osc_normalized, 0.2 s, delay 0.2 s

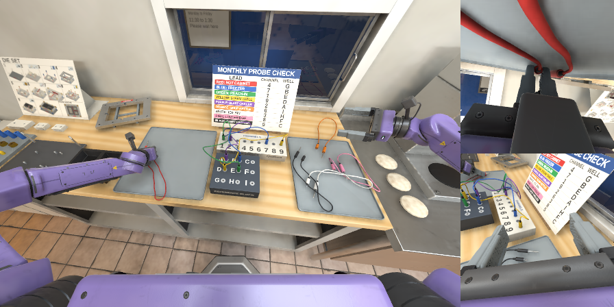R 566 -413 224, 52 81 -28, 85 -46 25, 94. L 608 376 23, 80 16 -58, -19 98 0, 11. Base. Head 0 52. Camera 126 0 595, 62 0 -78, 0 -100 0

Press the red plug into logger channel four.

[0.000, 0.000, 0.000, 0.000, 0.000, 0.000, -1.00, -0.006, -0.027, 0.117, 0.000, 0.015, 0.056, 0.99, 0.000, 0.000, 0.000, 0.000, 0.000]
